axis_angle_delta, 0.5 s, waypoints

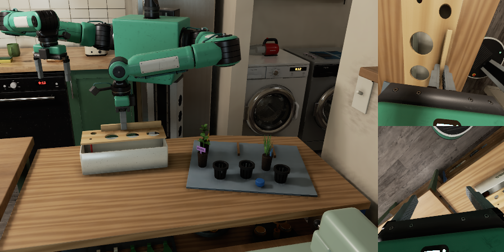R 525 -227 270, 0 0 -100, 0 100 0, 110. L 599 92 139, 0 1 -100, -88 -47 0, 8. Base. Camera 1609 607 643, -88 -24 -41, -27 96 2

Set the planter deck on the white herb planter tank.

right position: 0.0 0.0 0.0
left position: 0.0 0.1 -2.3; rotation: -0.09 1.00 -0.02 4.0; gripper: 0.7
base: 0.0 0.0 0.0
